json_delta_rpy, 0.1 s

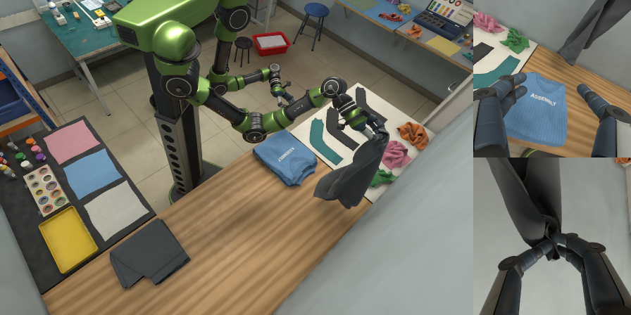R 778 -61 1465, 91 11 -41, -12 99 0, 0, tips 0 -8 143, 12 9 145, -12 9 146. L 434 262 1126, 80 -40 -45, -27 -91 32, 79, tips 0 49 145, 12 -47 146, -12 -47 146. Base. Camera 479 -795 2160, -15 52 -84, 92 38 7

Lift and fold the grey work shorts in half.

{"right": {"position": {"x": -0.2, "y": 0.1, "z": 2.6}, "rotation": {"roll": 0.0, "pitch": -0.1, "yaw": -0.2}}, "left": {"position": {"x": -1.2, "y": -0.2, "z": 2.3}, "rotation": {"roll": -0.5, "pitch": -1.1, "yaw": 0.2}, "grip": 0.63}}
